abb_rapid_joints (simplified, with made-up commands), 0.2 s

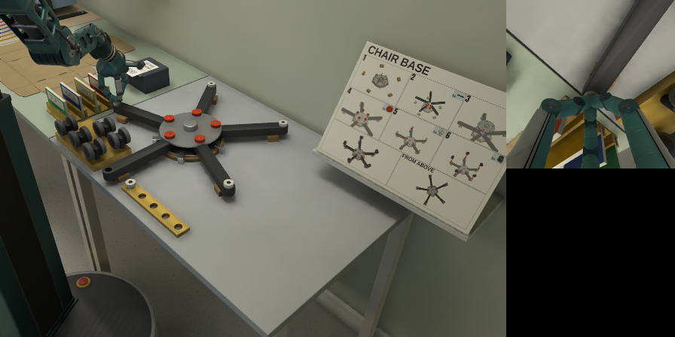R joints -105 29 49 -26 -46 -139, -22 499 849, 0 0 -100, -23 -97 0, 0, tips 0 -6 149, 6 4 149, -6 4 149. Torso joints 809. Base. Camera 758 -701 1640, -20 76 -61, 96 28 4
MoveAbsJ [-105.4,29.4,49.4,-25.6,-45.5,-138.8], v10, fine, tool0;
g_MoveTo 0.0;
Set_thumb [0.0,-6.4,149.2];
Set_index [6.1,3.5,149.4];
Set_middle [-6.1,3.5,149.4];
Set_torso [809.4];
Set_base [0.0,0.0,0.0];

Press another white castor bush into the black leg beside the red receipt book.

MoveAbsJ [-105.5,28.1,52.6,-24.8,-47.3,-139.9], v80, fine, tool0;
g_MoveTo 30.9;
Set_thumb [0.0,-25.6,152.6];
Set_index [21.7,12.6,152.8];
Set_middle [-21.7,12.6,152.9];
